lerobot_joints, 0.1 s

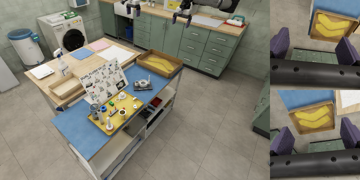R joints 92 28 -75 83 89 -102 -120, 595 -136 620, 4 3 -100, -8 -100 -4, 94. L joints 99 48 -86 93 96 -98 -132, 559 275 621, 3 -3 -100, 3 -100 3, 94. Torso joints 611. Base. Camera 1606 716 1012, -56 -46 -69, -64 77 0
{"right_j1.pos": 91.6, "right_j2.pos": 27.8, "right_j3.pos": -75.4, "right_j4.pos": 83.2, "right_j5.pos": 88.8, "right_j6.pos": -102.5, "right_j7.pos": -120.1, "right_grip.pos": 100, "left_j1.pos": 98.6, "left_j2.pos": 47.7, "left_j3.pos": -85.6, "left_j4.pos": 93.4, "left_j5.pos": 96.4, "left_j6.pos": -97.8, "left_j7.pos": -131.5, "left_grip.pos": 100, "t1.pos": 611.2, "forward.pos": 0.0, "left.pos": 0.0, "turn_left.pos": 0.0}

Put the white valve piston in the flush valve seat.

{"right_j1.pos": 91.7, "right_j2.pos": 27.7, "right_j3.pos": -75.4, "right_j4.pos": 83.0, "right_j5.pos": 88.8, "right_j6.pos": -102.5, "right_j7.pos": -120.3, "right_grip.pos": 100, "left_j1.pos": 98.6, "left_j2.pos": 47.6, "left_j3.pos": -85.6, "left_j4.pos": 93.2, "left_j5.pos": 96.4, "left_j6.pos": -97.8, "left_j7.pos": -131.6, "left_grip.pos": 100, "t1.pos": 611.2, "forward.pos": 6.4, "left.pos": 0.0, "turn_left.pos": 0.0}
